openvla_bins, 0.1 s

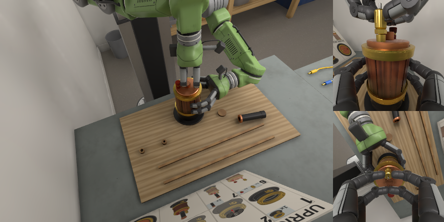R 77 -96 591, 13 57 81, -10 82 -57, 10, tips 19 -13 130, 18 13 130, -18 6 130, -18 -6 129. L 77 -48 661, -93 37 -6, -34 -74 57, 79, tips 18 45 146, 18 -50 147, -18 -50 146, -18 45 146. Base. Camera 620, -13 -57 -81

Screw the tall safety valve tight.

130 125 129 134 153 163 0 128 128 128 128 128 128 128 128 128 128 128 128 128 128 128 128 128 128 130 128 128 128 128 128 128 128 128 128 128 128 128 128 128 128
